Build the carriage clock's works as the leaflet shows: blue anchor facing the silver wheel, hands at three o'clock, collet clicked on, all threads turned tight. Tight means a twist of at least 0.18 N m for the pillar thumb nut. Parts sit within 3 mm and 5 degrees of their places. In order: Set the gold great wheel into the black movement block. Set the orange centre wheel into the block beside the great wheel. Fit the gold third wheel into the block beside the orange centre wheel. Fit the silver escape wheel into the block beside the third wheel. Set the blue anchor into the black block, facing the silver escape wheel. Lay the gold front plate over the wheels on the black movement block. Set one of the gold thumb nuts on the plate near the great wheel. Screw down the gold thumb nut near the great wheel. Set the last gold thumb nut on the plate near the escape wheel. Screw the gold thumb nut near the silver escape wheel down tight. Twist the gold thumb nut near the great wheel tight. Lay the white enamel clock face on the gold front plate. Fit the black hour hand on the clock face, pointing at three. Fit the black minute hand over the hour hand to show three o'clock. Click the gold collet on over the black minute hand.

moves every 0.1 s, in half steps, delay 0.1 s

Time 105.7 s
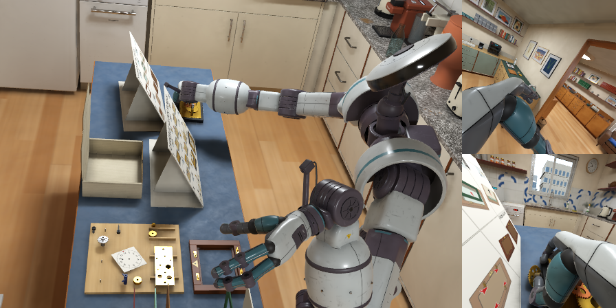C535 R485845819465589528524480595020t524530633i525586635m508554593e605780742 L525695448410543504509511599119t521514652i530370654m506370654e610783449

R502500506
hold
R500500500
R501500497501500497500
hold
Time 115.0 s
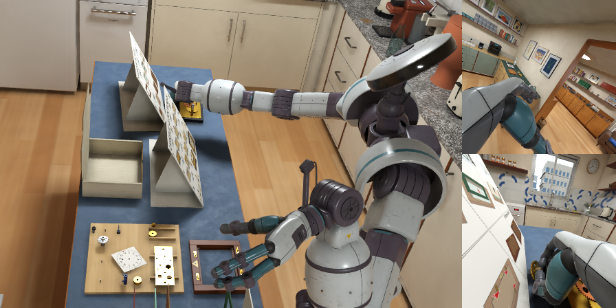C535 R481846821466590528524479595000t524544634i527573636m509554592e598780738 L525695448410543504509511599119t521514652i530370654m506370654e610783449

Rt501503497i501496497m500499496
Rt501504498
Ri501496499m500500496
Ri500497499m500500496
Rt500501500i499498500m500500496
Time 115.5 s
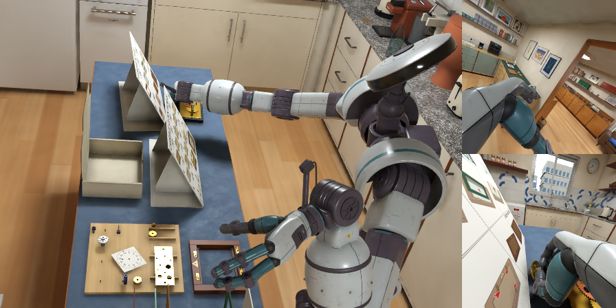C535 R481846821466590528524479595000t524544632i528572635m509554587e598780738 L525695448410543504509511599119t521514652i530370654m506370654e610783449

Ri500499500m500500496
Rm500501498
R500500500m500501500
R500496500
R500490500
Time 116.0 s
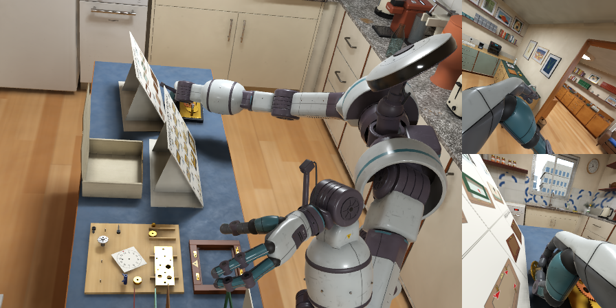C535 R481846821466590528524479595000t524544633i527572636m509554584e598780738 L525695448410543504509511599119t521514652i530370654m506370654e610783449

R500486500
R500486500
R500482500
R500478500i500498499m500500501
R500476500t500502500i500498499
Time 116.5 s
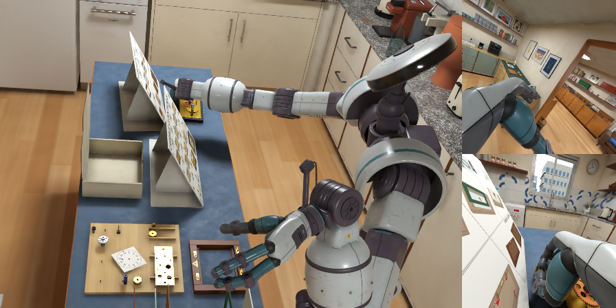C535 R481842821466590528524479595000t524545632i527571635m509555584e599779739 L525695448410543504509511599119t521514652i530370654m506370654e610783449

R500480500i500498499m500500499
R500488500t500502501i500498501m500500508
Rt500503501i500496501
R500500500t500504501
Rt500504500i501497500
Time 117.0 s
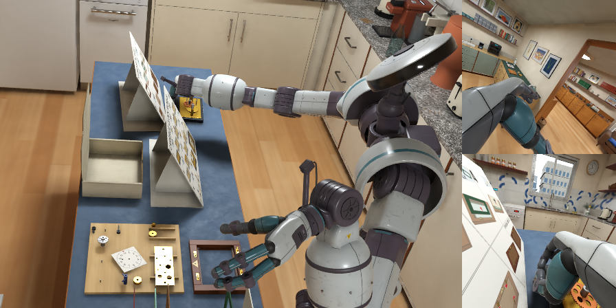C535 R481839821466590528524479595000t524548633i527568636m509554592e600778740 L525695448410543504509511599119t521514652i530370654m506370654e610783449

Rt500501499i500498499
Rt500502498i501496498m500500497
Ri500497499m500499496
Rt500502499m500500497
R502496499t500498500i500502500m500500499
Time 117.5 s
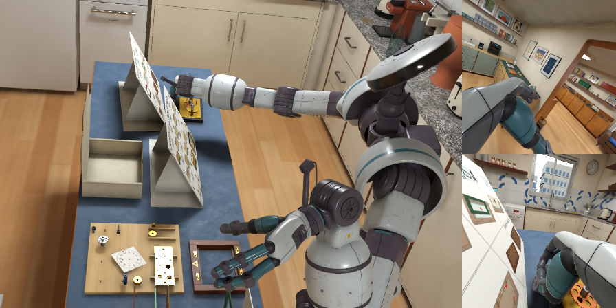C535 R481839821466590528524479595000t524549633i528566635m509554589e600778740 L525695448410543504509511599119t521514652i530370654m506370654e610783449

R504490500t500492501i499509500m500500502
R507488500t500487501i498514500m500500503
R508490502t500489500i498513500
R504494500t500493500m500500502
hold
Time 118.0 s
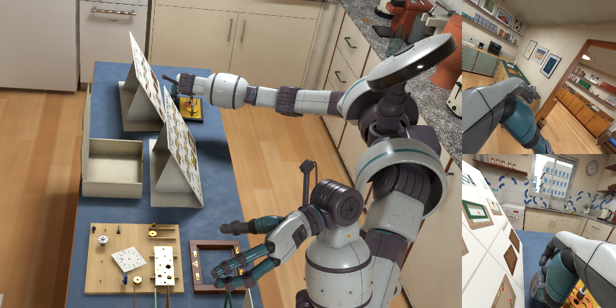C535 R482836821466590528524479595010t524537633i526580635m509554592e602778742 L525695448410543504509511599119t521514652i530370654m506370654e610783449

hold
hold
hold
Rt500497504i499504506
Rt501486514i497518516
Rt500469519i496535518
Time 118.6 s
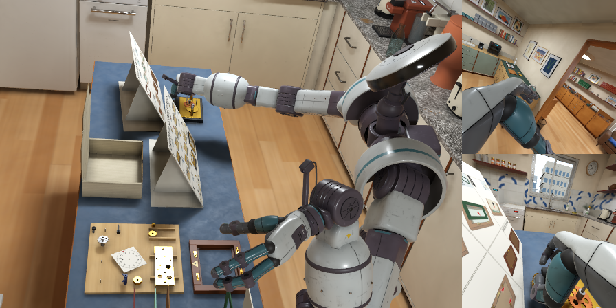C535 R482836821466590528524479595013t524535634i525582637m509554593e603778742 L525695448410543504509511599119t521514652i530370654m506370654e610783449

Rt499459514i497540510
Ri499525502
Rt497481499i500512498
Rt498492498
hold
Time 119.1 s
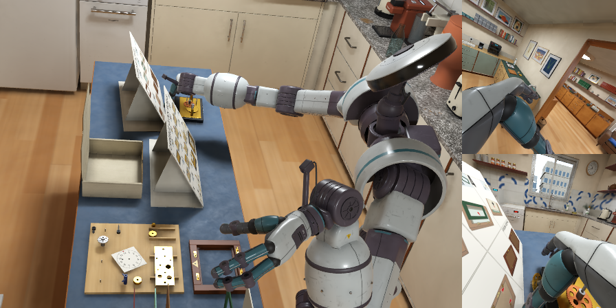C535 R482836821466590528524479595082t522488653i521628653m509554593e603778742 L525695448410543504509511599119t521514652i530370654m506370654e610783449

Rt499502501i500498501
Rt500507501i500495501
R503500501499500503500t500510501i500492501
Rt500512501i500491501
R503500501499498503500t500510500i500490500
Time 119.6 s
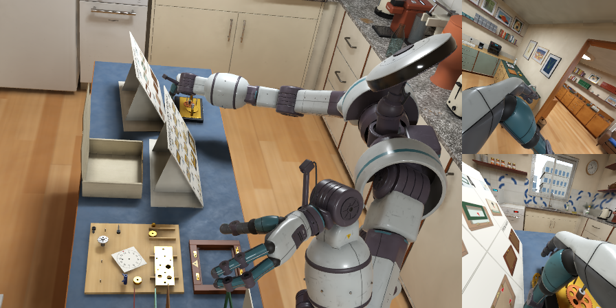C535 R482836821465589528525480595074t521493653i521620655m509554593e603778742 L525695448410543504509511599119t521514652i530370654m506370654e610783449

R500500500499498503500t500506500i500490500
R502500499498498504500i500490499
R501500497t500501498i500490500
R503502498500500504500t500505500i500489500
R503504498500500504500t500508500i500489500
